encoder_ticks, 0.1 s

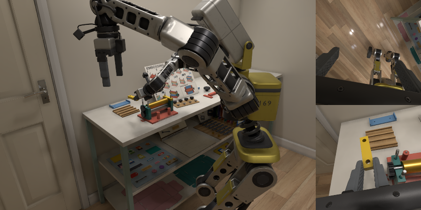R joints 98 34 -106 110 -139 101 114, 533 -215 172, 65 -52 -56, -62 -79 1, 19. L joints -33 147 49 58 130 -111 16, 459 314 442, 0 0 -100, 0 -100 0, 110. Torso joints 370. Base. Camera 207 968 622, 16 -91 -38, -99 -16 -5
3163,2435,838,3299,472,3195,3343,19,1671,3723,2609,2707,3530,781,2227,110,370,0,0,2048

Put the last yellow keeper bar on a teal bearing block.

3163,2430,838,3294,473,3196,3342,9,1670,3720,2609,2709,3530,782,2226,110,370,-28,1,2006
